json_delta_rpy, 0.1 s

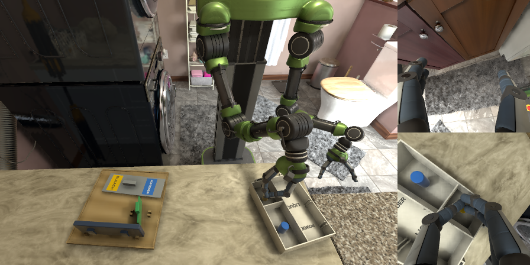R 674 -107 1056, 23 -48 -85, -64 -73 24, 0, tips 0 -7 145, 12 3 146, -12 7 144. L 487 396 782, 62 2 -79, -37 -87 -32, 126, tips 0 75 145, 12 -74 147, -12 -74 147. Camera 961 -366 1643, -71 7 -70, 10 100 0

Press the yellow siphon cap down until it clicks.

{"right": {"position": {"x": 0.3, "y": 0.4, "z": 7.1}}, "left": {"position": {"x": 0.4, "y": 0.3, "z": -0.5}}}
